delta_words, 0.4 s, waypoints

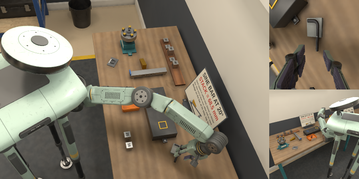R 300 1242 523, -37 92 16, 84 40 -37, 41. Base. Camera 1329, 5 81 59, 100 -6 0

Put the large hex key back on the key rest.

R right 2 up 44 tipnear 3 tipright 7 open 9 B500500500
